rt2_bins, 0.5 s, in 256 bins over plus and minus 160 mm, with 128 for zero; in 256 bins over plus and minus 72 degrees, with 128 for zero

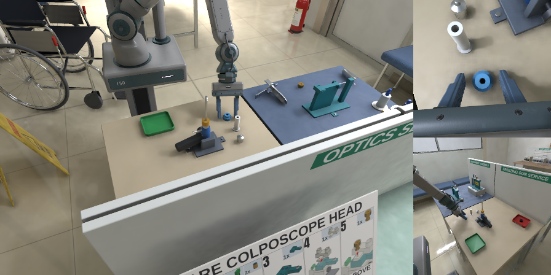R 467 306 19, 50 -10 -86, -19 -98 0, 52. Base. Camera 1160 16 676, -66 20 -72, 28 96 1

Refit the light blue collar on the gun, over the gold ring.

0 128 128 128 127 128 128 254 128 128 128
